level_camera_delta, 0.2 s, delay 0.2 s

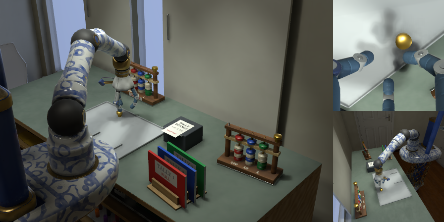R -198 960 1782, 0 100 0, 48 0 88, 48, tips 0 -32 146, 28 16 146, -28 16 147. Base. Camera 1029, -1 49 87, 100 1 0

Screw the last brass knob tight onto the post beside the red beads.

R500500500500500500501t500500500i500500500m499500500 B500533499
